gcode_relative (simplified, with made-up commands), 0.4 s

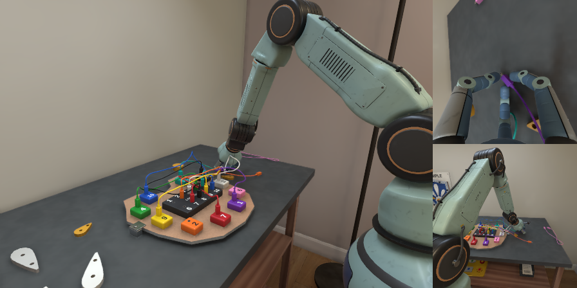R 540 -255 779, 52 -42 -74, -58 47 -67, 21, tips 0 -19 147, 17 9 147, -16 9 146. Base. Camera 34 569 1143, 53 -80 -27, -83 -56 3

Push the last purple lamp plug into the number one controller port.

G91 G1 X0.7 Y0.3 Z-1.8 A0.0 B0.0 C0.0 S12.1
M100 (thumb) 0.0 4.9 0.5
M100 (index) -6.0 -2.1 0.2
M100 (middle) 4.8 -3.0 0.3
